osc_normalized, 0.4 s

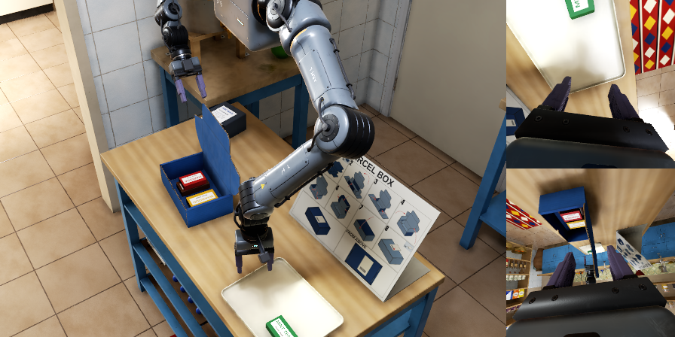R 146 -191 263, 3 71 -71, -100 1 -3, 60. L 229 419 109, -1 0 -100, 94 -35 -1, 70. Base. Camera 659 1280 1282, -34 -68 -65, -89 45 0

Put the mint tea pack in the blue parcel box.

[0.000, 0.000, 0.000, 0.000, 0.000, 0.000, -0.27, -0.016, 0.673, -0.024, 0.009, -0.006, 0.617, -0.49, 0.000, 0.000, 0.000]
